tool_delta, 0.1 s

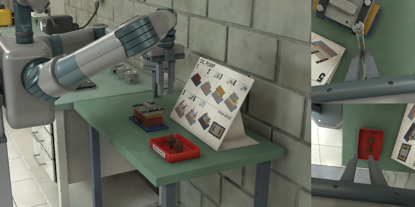R 34 513 1695, 0 100 0, 91 0 41, 30. L 8 665 2138, -1 100 -1, -86 0 51, 13. Camera 756, 0 31 95, 100 0 0

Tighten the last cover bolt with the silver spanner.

R500500500 L490503499500500498487
